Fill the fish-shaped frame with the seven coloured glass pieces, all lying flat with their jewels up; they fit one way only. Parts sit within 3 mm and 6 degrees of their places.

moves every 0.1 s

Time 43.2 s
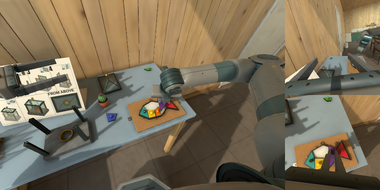C548 R526636355503593538600500494015e608569339 L417573348575514565565501424128e347606234

R504517495500502500500
R502513498
R501509499
R500505499
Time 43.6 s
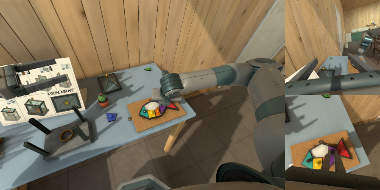C548 R527640354503593538600500493015e609572338 L417573348575514565565501424128e347606233

hold
R500501499
hold
hold
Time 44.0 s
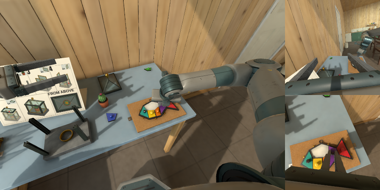C548 R527641354503593538600500493015e609573338 L417573348575514565565501424128e347606233

hold
hold
R501500500
hold
R501501500
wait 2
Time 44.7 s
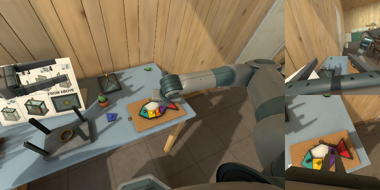C548 R527641354503593538600500493015e609573338 L417573348575514565565501424128e347606233

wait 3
R501500499
hold
R501501499
R501502499
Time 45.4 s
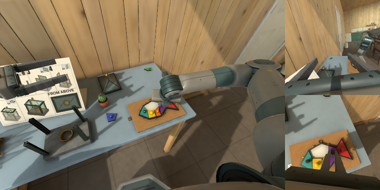C548 R527641354503593538600500493015e609573338 L417573348575514565565501424128e347606233

R501503499
R501504499
R501503499
R501503499
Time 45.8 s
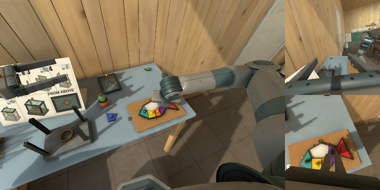C548 R527643354503593538600500493015e609574337 L417573348575514565565501424128e347606233

R501502499500501500500
hold
hold
R500499500
hold
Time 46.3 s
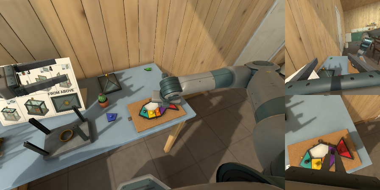C548 R527643354504593538600499492015e609575337 L417573348575514565565501424128e347606233

hold
R500499499500500500513
hold
hold
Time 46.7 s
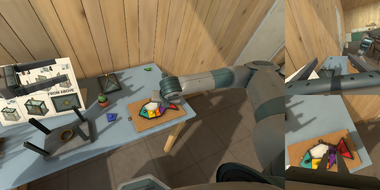C548 R527643354504593538600499492028e609575337 L417573348575514565565501424128e347606233

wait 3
R501493499
R501485500e499488503
R499473507
R498467516
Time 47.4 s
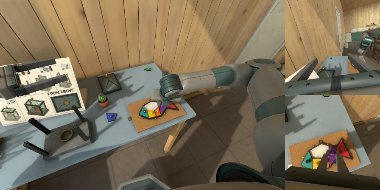C548 R527640354504593538600499492028e609572338 L417573348575514565565501424128e347606233

R495468534500499500500
R492474550500498500500
R490481563500497500500
R488488568501497500500e489489508
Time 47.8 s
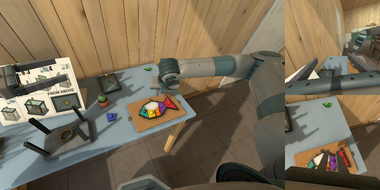C548 R525631368503593537600499494028e607566340 L417573348575514565565501424128e347606234

R488491571501497500500e484489510
R489494571501497501500
R489496572501497501500
R489498572501497501500
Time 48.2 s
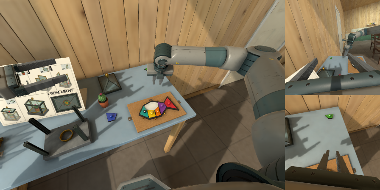C548 R522623392502593537600499497028e603557345 L418567350575514565566501424128e348600235

R489499572502497500500
R489500572502496500500
R488501571
R488502571502497501500e458501514
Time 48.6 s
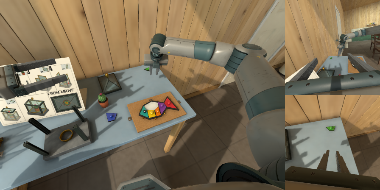C548 R518623415500593537600499501028e593557349 L418567350575514565566501424128e348600235

R488504571502497501500e453500514
R489506571502497500500
R490509566502497500500
R491513560502497500500
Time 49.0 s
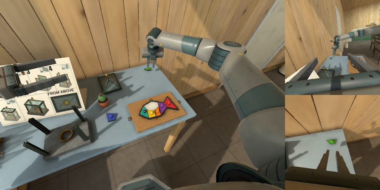C548 R514625437499593537600500504028e577557353 L418567349575514565566501424128e348600235

R493519547
R495524535502498500500
R497525521
R499523511
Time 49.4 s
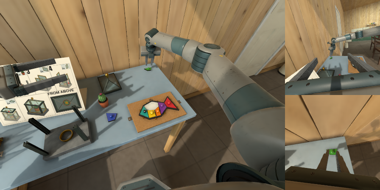C548 R512631450498593538600500506028e563560355 L418567349575514565566501424128e348600235

R501522504
R502521500
R501519499
R500514499
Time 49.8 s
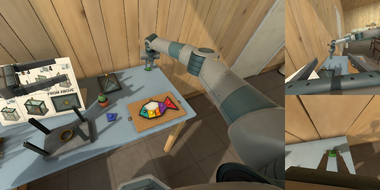C548 R512638452498592539600500506028e560564354 L418567349575514565565501424128e348600235

R500509499
hold
hold
hold
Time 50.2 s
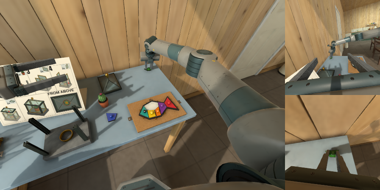C548 R512641452498592539600500506028e559566354 L418567349575514565565501424128e348600235

hold
R502499499500500500472
hold
hold
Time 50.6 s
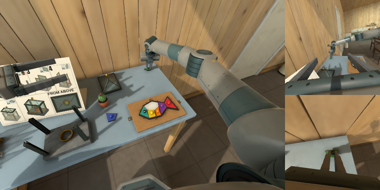C548 R512641452498592539600500506015e559566354 L418567349575514565565501424128e348600235

R501499498
hold
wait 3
R501493499
R501484499
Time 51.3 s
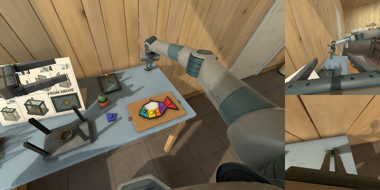C548 R512641451498592539600500506015e559566354 L418567349575514565565501424128e348600235

R501471495500498500500
R502462489500495500500
R503461475500488500500
R504466462500482500500
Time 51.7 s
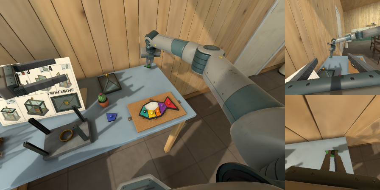C548 R512631449497592539599499511015e566561354 L418567349575514565565501424128e349600234

R505475451499478500500
R505482445499476501500
R505488443499475501500
R505492442499474501500
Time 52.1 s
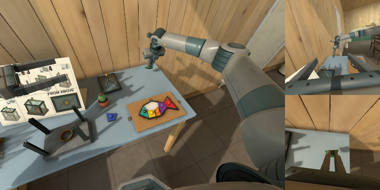C548 R513624434487592538594499534015e586558351 L418567349575514565565501424128e348600235

R504495442499474500500
R504496442499474500500
R504497442499474500500
R504497442499474500500
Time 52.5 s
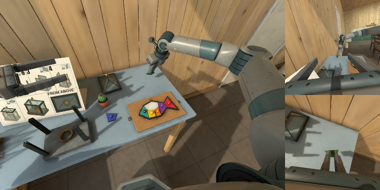C548 R514623416478592533581499559015e600558346 L418567349575514565565501424128e348600235

R504498441499474500500e533497484
R504499441499474500500
R504500441499474500500
R504500442499474501500
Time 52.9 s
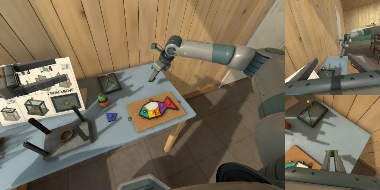C548 R515622398470592525561499579015e611557341 L418567350575514565565501424128e348600235

R504501442499474500500
R504502442499474500500
R504503443499474500500
R504504444499475500500
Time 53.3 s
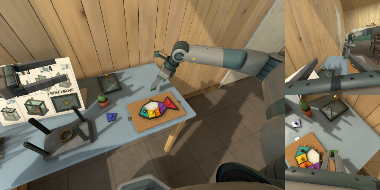C548 R517623380464592516537499593015e619558336 L418567350575514565565501424128e348600235

R504505447499476500500
R504508451499478500500e513502490
R503511458499481500500
R502515466499484501500
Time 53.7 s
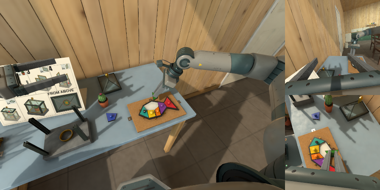C548 R517632363462592506514499599015e623565330 L417573348575514565565501424128e347606234

R502517477500489501500
R502518486500493500500
R501516493
R500513496
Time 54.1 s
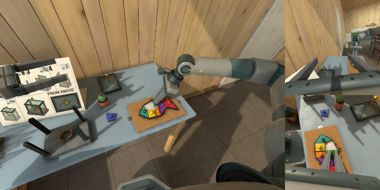C548 R517637357461592502503500600015e624567328 L417573348575514565565501424128e347606234

R500509498
R501505499
R501503499
hold
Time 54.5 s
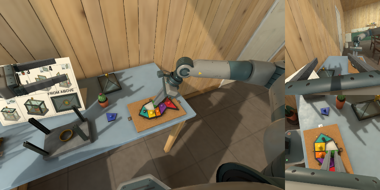C548 R517640357461592502503499600015e624569328 L417573348575514565565501424128e347606234

hold
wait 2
R500500500
R501501500
R501503500
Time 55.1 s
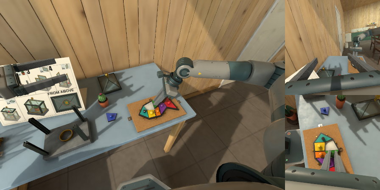C548 R517640357461592502503499600015e623569328 L417573348575514565565501424128e347606234

R501504499
R501504499
R501504499
R501503500
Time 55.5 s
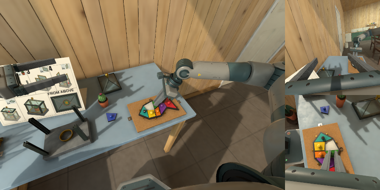C548 R518642357461592502503499600015e624570328 L417573348575514565565501424128e347606234

R502503500
hold
hold
hold
hold
